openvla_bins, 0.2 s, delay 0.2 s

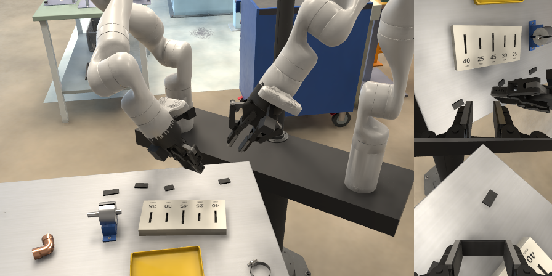R -41 62 1072, 48 61 63, 70 17 -70, 44. L 74 3 968, -48 73 49, -88 -42 -23, 22. Camera 721, -2 -84 -54

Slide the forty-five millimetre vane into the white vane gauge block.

125 128 121 141 154 129 99 116 132 131 128 128 128 66
